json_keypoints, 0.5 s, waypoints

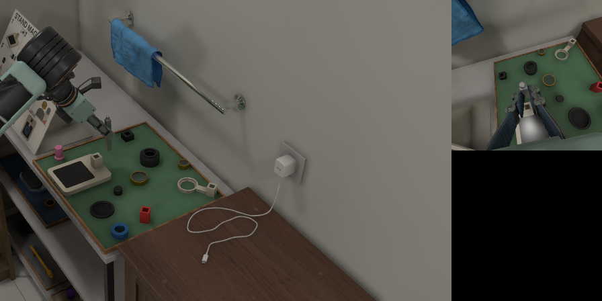R 588 203 893, 58 -5 -81, -9 -100 0, 13. Base. Camera -187 -983 1933, 58 54 -61, 73 -68 9
{"arm": {"points": [517.9, 209.1, 990.9, 589.0, 219.4, 893.4, 586.1, 186.6, 893.4]}, "base": [0.0, 0.0, 0.000]}

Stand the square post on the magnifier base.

{"arm": {"points": [503.9, 218.7, 983.9, 574.9, 226.4, 886.4, 572.5, 198.9, 886.4]}}
